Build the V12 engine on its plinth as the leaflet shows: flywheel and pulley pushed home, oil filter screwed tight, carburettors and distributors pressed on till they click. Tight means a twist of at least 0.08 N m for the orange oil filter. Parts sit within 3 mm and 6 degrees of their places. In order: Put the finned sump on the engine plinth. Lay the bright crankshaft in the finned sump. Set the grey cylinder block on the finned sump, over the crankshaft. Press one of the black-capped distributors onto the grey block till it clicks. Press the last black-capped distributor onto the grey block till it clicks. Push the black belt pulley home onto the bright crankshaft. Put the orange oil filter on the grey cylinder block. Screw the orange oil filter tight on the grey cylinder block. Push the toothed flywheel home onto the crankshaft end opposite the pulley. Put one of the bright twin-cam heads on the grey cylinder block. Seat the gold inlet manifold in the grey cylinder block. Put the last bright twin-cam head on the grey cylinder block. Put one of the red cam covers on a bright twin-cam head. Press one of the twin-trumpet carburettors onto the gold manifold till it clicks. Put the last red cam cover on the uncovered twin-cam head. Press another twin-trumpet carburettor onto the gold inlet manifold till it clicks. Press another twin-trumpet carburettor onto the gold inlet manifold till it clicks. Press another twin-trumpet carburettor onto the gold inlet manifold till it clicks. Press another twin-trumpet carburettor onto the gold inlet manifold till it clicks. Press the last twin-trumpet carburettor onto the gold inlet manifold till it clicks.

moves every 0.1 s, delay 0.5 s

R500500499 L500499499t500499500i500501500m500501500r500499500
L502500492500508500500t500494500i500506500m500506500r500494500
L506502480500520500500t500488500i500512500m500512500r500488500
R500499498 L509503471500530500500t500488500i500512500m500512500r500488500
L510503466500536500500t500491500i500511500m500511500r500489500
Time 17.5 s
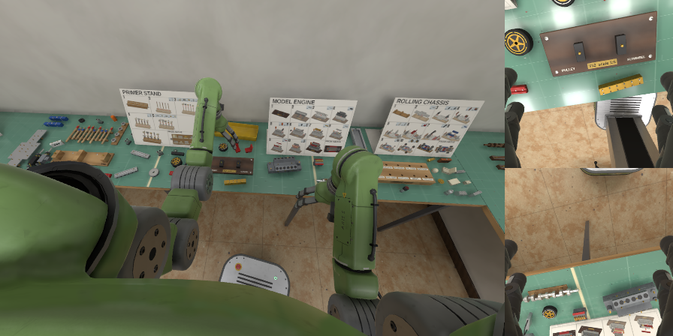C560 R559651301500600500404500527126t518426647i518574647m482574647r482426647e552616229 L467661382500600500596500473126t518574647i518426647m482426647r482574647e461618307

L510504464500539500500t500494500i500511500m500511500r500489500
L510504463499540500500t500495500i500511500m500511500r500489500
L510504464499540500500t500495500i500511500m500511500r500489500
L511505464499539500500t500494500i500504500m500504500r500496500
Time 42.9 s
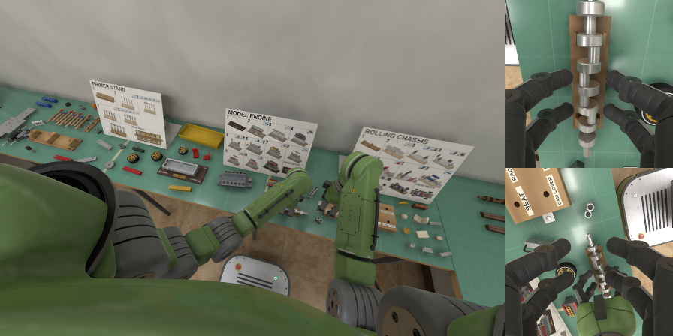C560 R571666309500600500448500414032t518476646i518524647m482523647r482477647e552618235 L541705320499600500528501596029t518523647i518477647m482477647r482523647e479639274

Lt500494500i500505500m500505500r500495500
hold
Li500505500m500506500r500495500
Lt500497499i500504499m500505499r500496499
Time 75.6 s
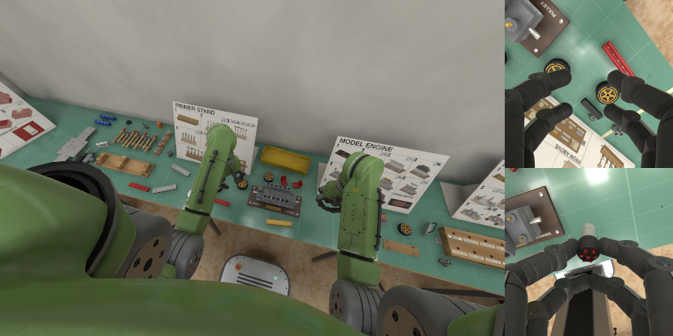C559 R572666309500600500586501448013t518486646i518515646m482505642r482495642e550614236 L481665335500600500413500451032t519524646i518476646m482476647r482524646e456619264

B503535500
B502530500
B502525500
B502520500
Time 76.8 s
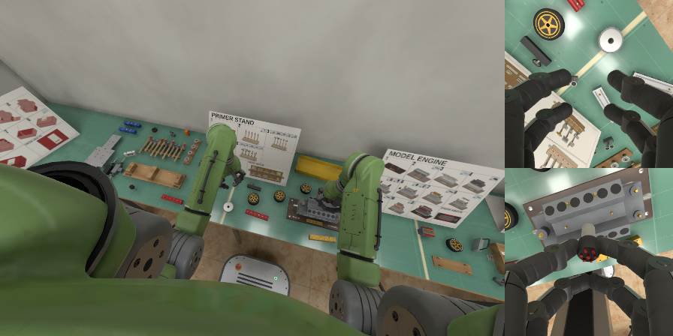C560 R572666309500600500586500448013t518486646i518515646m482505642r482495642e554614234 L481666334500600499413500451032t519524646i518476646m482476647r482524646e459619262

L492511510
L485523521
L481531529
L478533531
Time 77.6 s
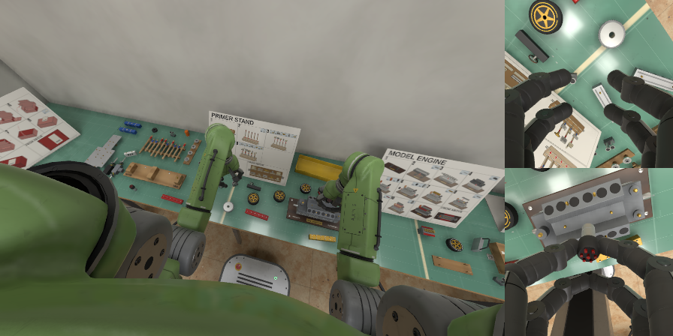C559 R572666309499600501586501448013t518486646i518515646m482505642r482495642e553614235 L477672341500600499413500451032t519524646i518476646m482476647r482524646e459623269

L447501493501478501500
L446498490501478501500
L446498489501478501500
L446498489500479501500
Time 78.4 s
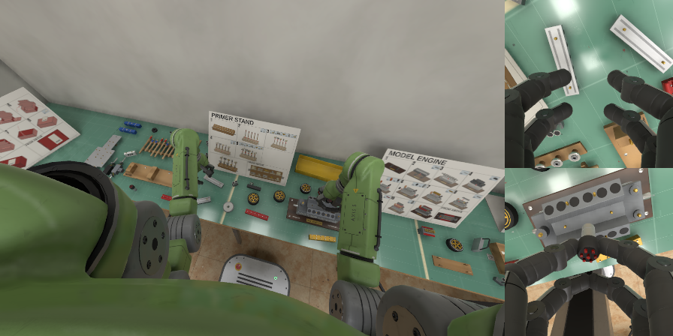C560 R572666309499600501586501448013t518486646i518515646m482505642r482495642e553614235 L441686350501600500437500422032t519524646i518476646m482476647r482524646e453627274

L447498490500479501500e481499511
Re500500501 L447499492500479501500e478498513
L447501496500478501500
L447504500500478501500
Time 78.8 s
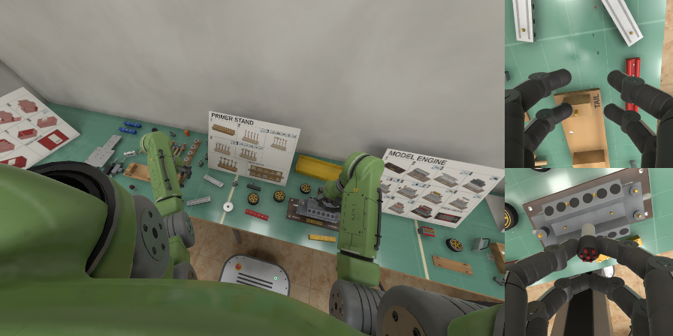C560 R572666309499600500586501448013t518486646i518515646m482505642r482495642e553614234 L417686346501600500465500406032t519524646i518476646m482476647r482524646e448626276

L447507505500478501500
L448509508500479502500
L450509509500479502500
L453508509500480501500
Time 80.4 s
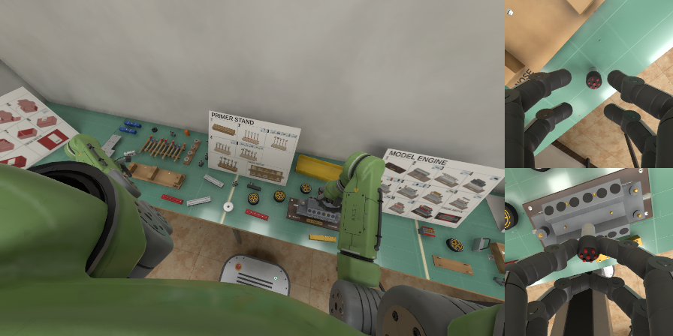C560 R572665309499600500586501448013t518486646i518515646m482505642r482495642e553614234 L356692350501600500548500412032t519524646i518476646m482476647r482524646e412613299

L501513498
L501507499
hold
L501499499
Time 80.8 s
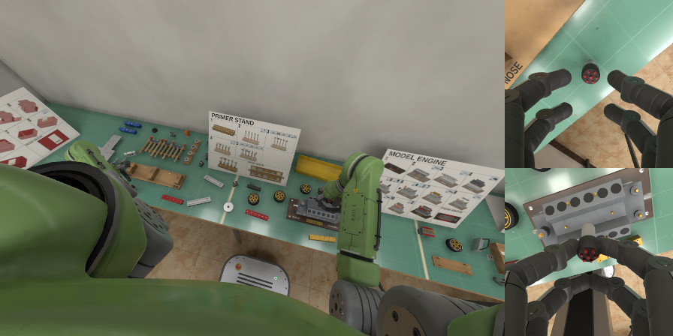C560 R572666309499600500586501448013t518486646i518515646m482505642r482495642e554614234 L353700346501600500548500412032t519524646i518476646m482476647r482524646e409613298

hold
Lt500498500i500503500m500503500r500498500
Lt500492500i500508500m500508500r500492500
Lt500489500i500512500m500512500r500488500
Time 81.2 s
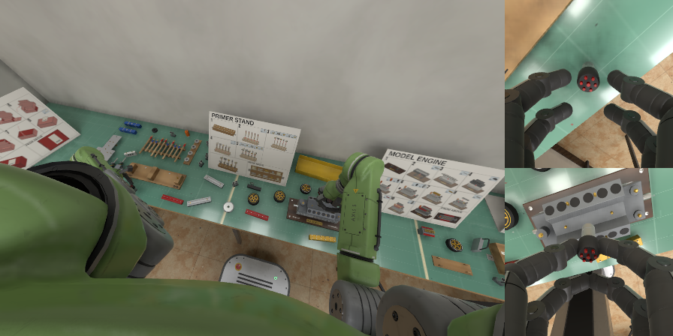C560 R572666309499600500586501448013t518486646i518515646m482505642r482495642e553614234 L353704345501600500548500412032t519524646i518476646m482476647r482524646e408614299

Lt500489500i500511500m500511500r500489500
Lt500495498i500509497m500509497r500491497
Lt500487494i500520490m500518491r500482491
L501497499t500480489i500531482m500526484r500474484
L502484499t500479489m500522487r500478487
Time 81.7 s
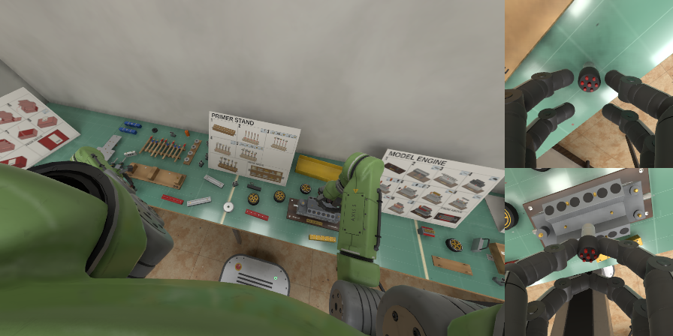C560 R572666309499600500586501448013t518486646i518515646m482505642r482495642e553614234 L353705346500600500548500412024t519520646i518480647m482480647r482520647e408614299

L507470501500501500500t500478489i500530484m500520488
L522468505500508500500
L537472510500515500500
L547477513499519500500
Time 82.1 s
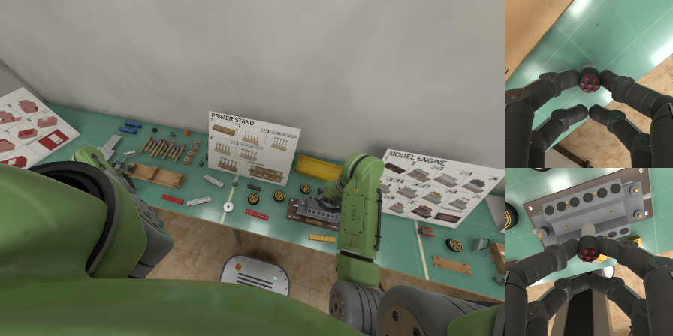C560 R572666309499600500586501448013t518486646i518515646m482505642r482495642e553614234 L353705345500600500548500412014t519516646i518485646m482494643r482506643e408614299

L550478515499520499500e530507497
L550479515499520499500
L549479515500520499500
L550480515500520499500
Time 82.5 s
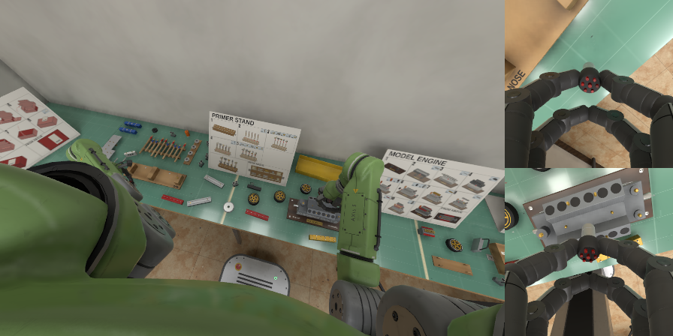C560 R572666309500600500586501448013t518486646i518515646m482505642r482495642e554614234 L361693348500600501538501408013t519515646i518486646m482495642r482505642e417615295

L550480514500520499500
L551480513499520499500
L552480511499520499500
L553482507499520499500
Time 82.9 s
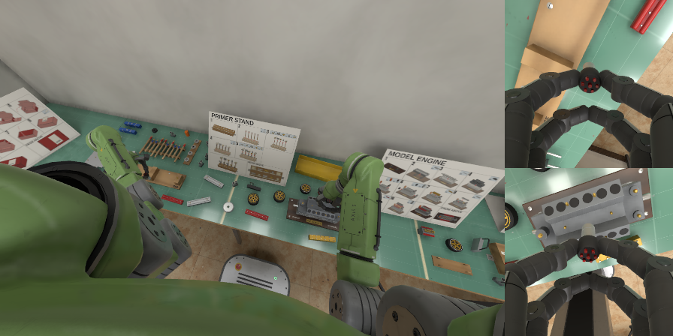C560 R572666309500600500586501448013t518486646i518515646m482505642r482495642e553614234 L382684354499600500510500400013t519515646i518486646m482495642r482505642e429618293

L554484503500520499500
L555487499500521499500
Re500499500 L555488497499521499500e519502490
L555489495499520499500
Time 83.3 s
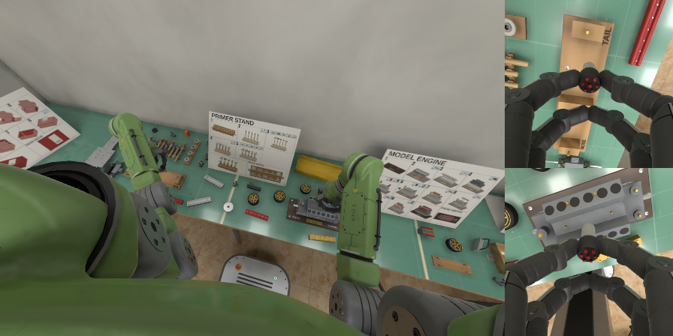C560 R572666309500600500586501448013t518486646i518515646m482505642r482495642e553614234 L404675360499600500480500402013t519515646i518486646m482495642r482505642e439617292

L555490495499520499500
L555490495499520499500
L555489496500520499500
L555489494500520499500
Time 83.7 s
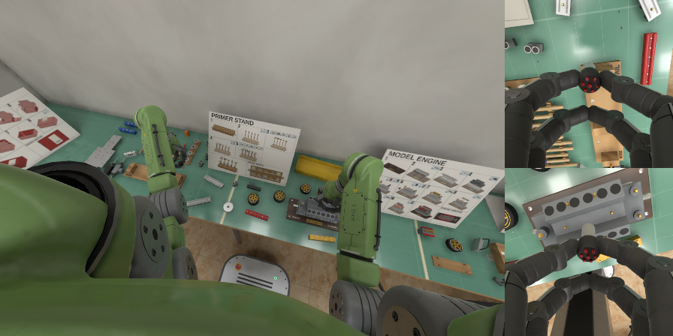C560 R572666309499600500586501449013t518486646i518515646m482505642r482495642e553614234 L426670360499600500452500412013t519515646i518486646m482495642r482505642e448617287

L555490491499520499500
L551494482499517499500
L545499472499513499500
Re500499500 L535504462500507499500e503510471
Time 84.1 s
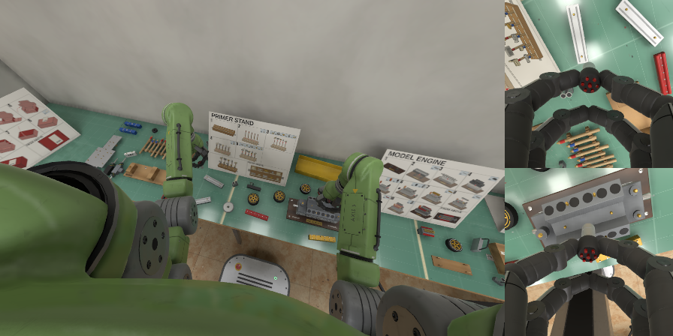C560 R572666309499600500586501449013t518486646i518515646m482505642r482495642e553614234 L450665359499600500429499430013t519515646i518486646m482495642r482505642e455616283

L526507457e499513466
L517508461499501499500e496508470
L512507470e496503478
L506504484e498501488
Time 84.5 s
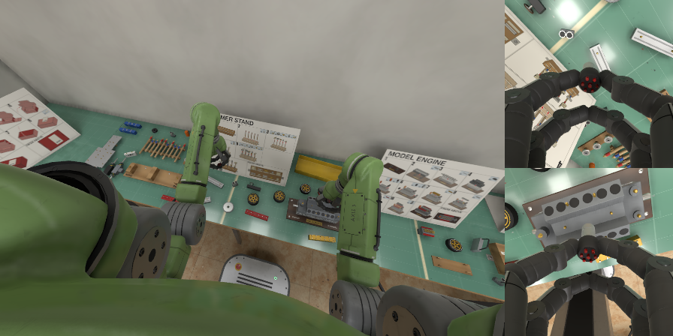C560 R572667309499600500586501448013t518486646i518515646m482505642r482495642e553614234 L471663351499600500414499449013t519515646i518486646m482495642r482505642e460615276

L502502495
hold
hold
hold
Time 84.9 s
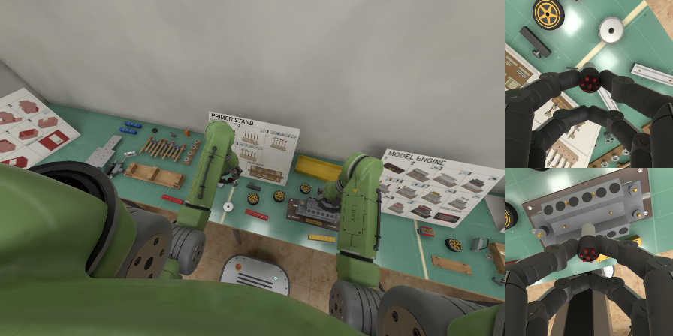C559 R572666309499600500586501448013t518486646i518515646m482505642r482495642e553614235 L479666336500600500412500452013t519515646i518486646m482495642r482505642e459619264

hold
L499500498
hold
hold
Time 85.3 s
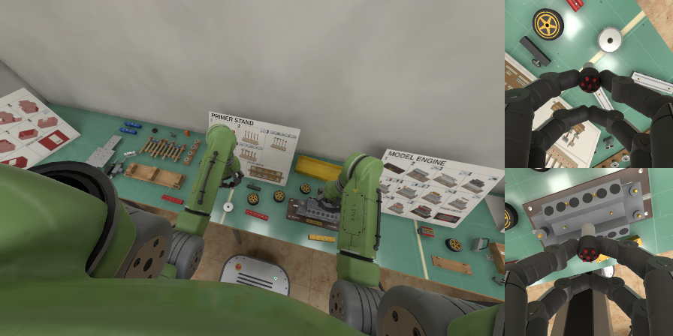C560 R572666309499600500586501448013t518486646i518515646m482505642r482495642e553614234 L480666335500600499412500452013t519515646i518486646m482495642r482505642e458619263

hold
B500497500
B500489500
B499478500
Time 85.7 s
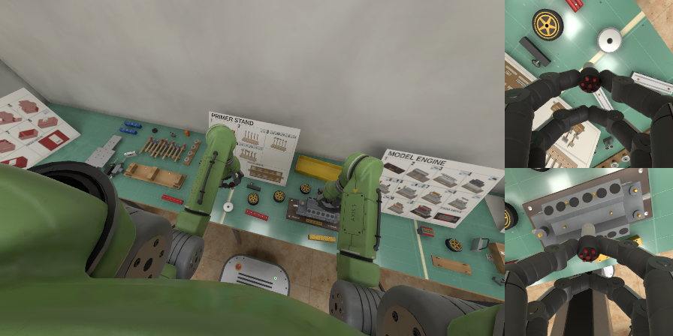C560 R572666309499600500586501448013t518486646i518515646m482505642r482495642e553614235 L480666335500600499412500452013t519515646i518486646m482495642r482505642e458619263

B499467499
B499458499
B499450499
B499445500
B499442499
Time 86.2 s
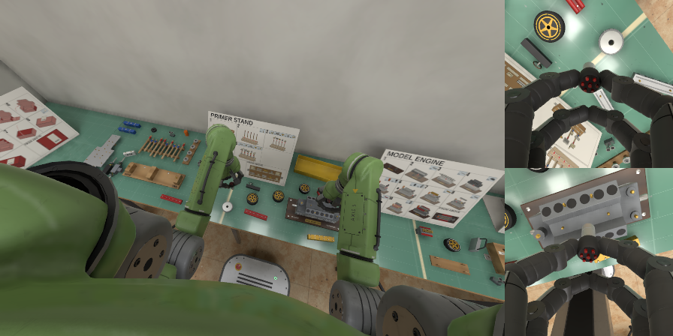C560 R573666308500600500586500448013t518486646i518515646m482505642r482495642e555614234 L481667334501600499412500452013t519515646i518486646m482495642r482505642e461619262

B499442499
B499444499
B499449500
B499456500
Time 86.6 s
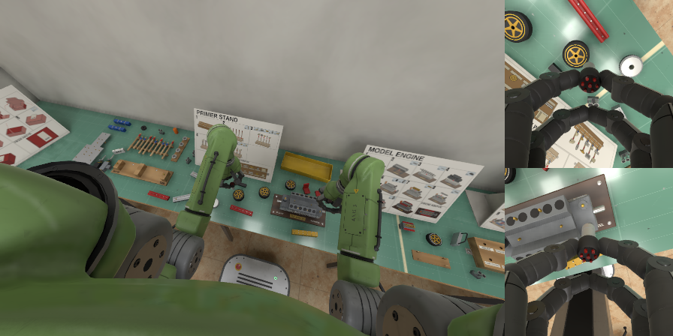C560 R573666309499600500586501448013t518486646i518515646m482505642r482495642e550614235 L481666334500600499412500452013t519515646i518486646m482495642r482505642e456619263

B499464499
B499474499
B499485500
hold
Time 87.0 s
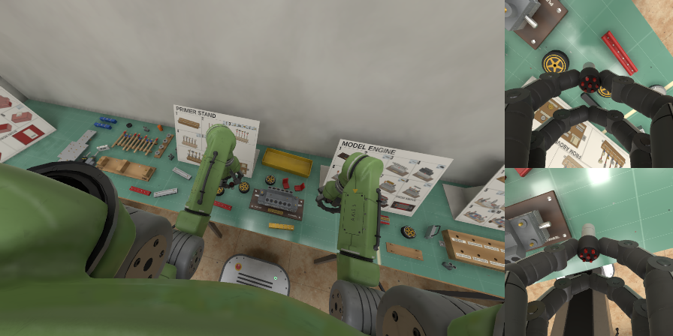C560 R571667309499600500586501449013t518486646i518515646m482505642r482495642e552614235 L479666335500600499412499452013t519515646i518486646m482495642r482505642e457619263

hold
hold
hold
hold
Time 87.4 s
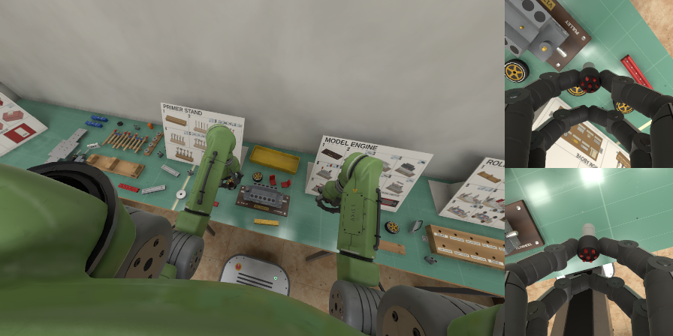C559 R571667309499600501586501449013t518486646i518515646m482505642r482495642e551614235 L479666335499600499412499452013t519515646i518486646m482495642r482505642e456620263

hold
L512500497500501500500
L521502496500503500500
L524502496500504500500
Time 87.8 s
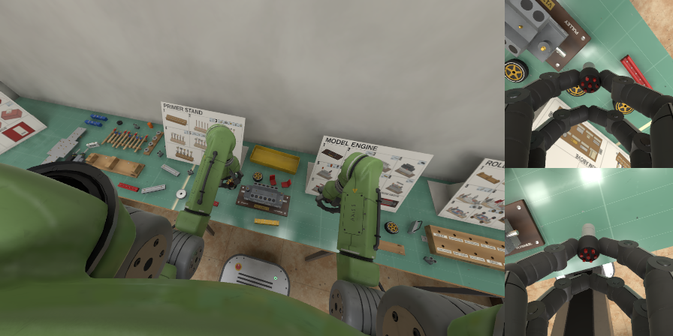C560 R572666309500600500586501448013t518486646i518515646m482505642r482495642e554614234 L480667334500600499412500452013t519515646i518486646m482495642r482505642e459619262

L523502496500503500500
L524503496500503500500
L525503495500504500500
L525502495500504500500
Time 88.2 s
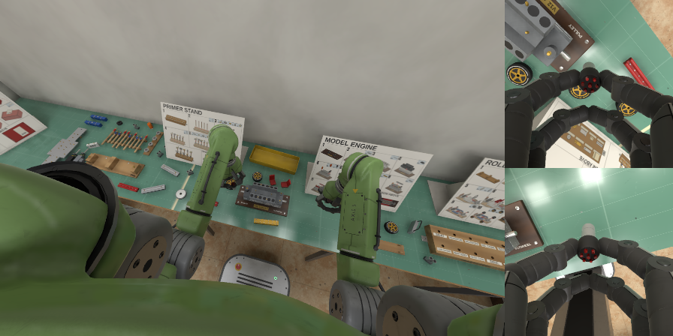C560 R572667309499600500586501448013t518486646i518515646m482505642r482495642e552614235 L484667334500600499412499453013t519515646i518486646m482495642r482505642e458619263

L524502495500503499500
L524502496500503499500
L524502496500503500500
L524502496500504500500
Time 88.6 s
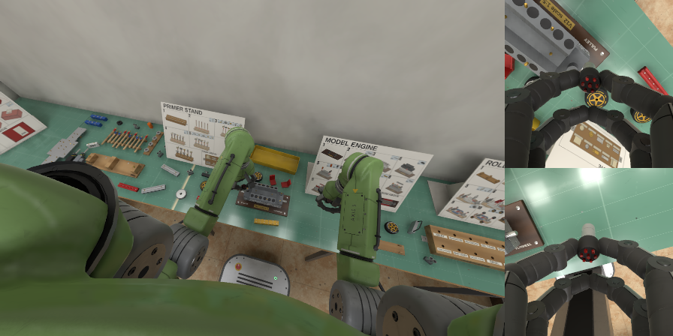C560 R572666309499600500586501448013t518486646i518515646m482505642r482495642e553614234 L494668333499600499409499458013t519515646i518486646m482495642r482505642e460619265

L525502495500504499500
L525502495500503499500
L524502495500503500500
L524502496500504500500
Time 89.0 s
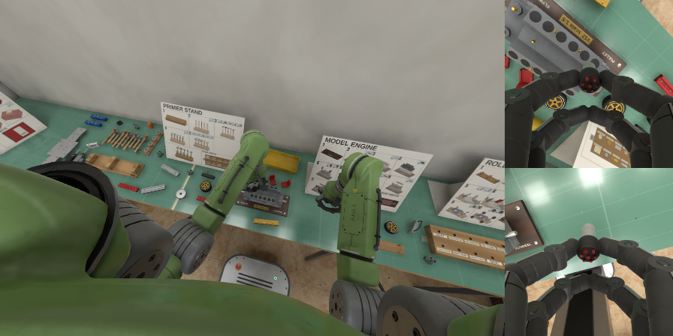C560 R572666309499600500586501448013t518486646i518515646m482505642r482495642e553614235 L506670331498600499407498463013t519515646i518486646m482495642r482505642e464619268

L524502496500504499500
L524503496500503499500
L524503496500503500500t500478489i500529485
L520508496500503500500
